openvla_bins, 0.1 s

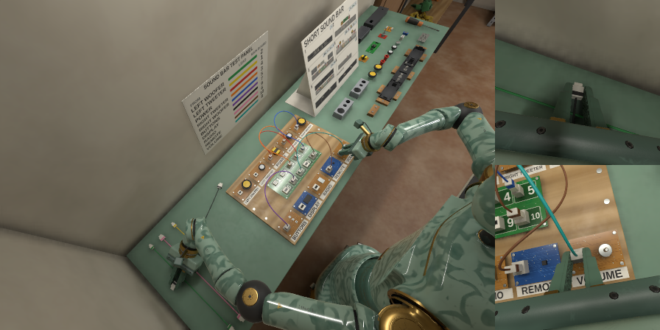R 406 -60 945, -34 15 93, 63 -69 35, 17. L -249 405 772, -39 91 13, -86 -41 30, 17. Base. Camera 869, -6 -49 -87

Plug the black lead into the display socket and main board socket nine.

127 128 128 129 128 128 74 128 128 128 128 128 128 0 128 128 128
